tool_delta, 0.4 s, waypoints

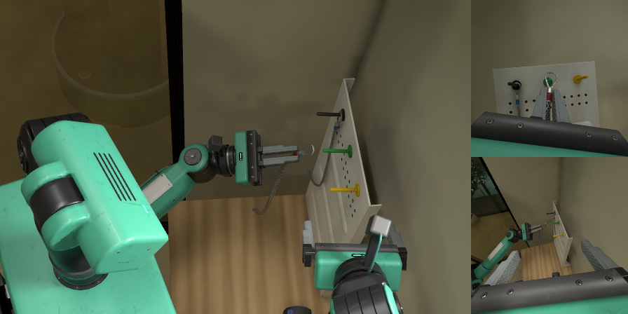R 218 910 396, 8 59 80, 100 -9 -4, 110. L 188 1216 701, 95 -32 -4, 4 26 -97, 10. Base. Camera 1709, 5 87 49, 100 -6 0

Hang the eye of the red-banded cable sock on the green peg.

R500501500 L483499532500500500490 B500500500
